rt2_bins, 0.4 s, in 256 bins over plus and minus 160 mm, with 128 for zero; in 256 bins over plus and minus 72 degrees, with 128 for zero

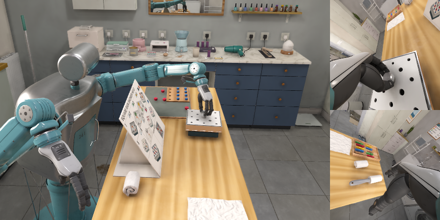R 465 -553 1072, 0 0 -100, 87 -50 0, 96, tips 15 -12 123, 21 106 124, 4 106 125. L 693 272 935, 0 1 -100, -68 74 1, 24, tips 16 -26 124, 22 -64 125, 4 -64 126. Base. Camera 836 -1047 1588, -23 87 -44, 97 26 1

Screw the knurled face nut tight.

0 128 128 128 128 128 128 0 128 128 128 128 128 128 128 128 128 128 127 128 127 128 126 186 128 148 134 129 116 132 128 120 131 128 128 128
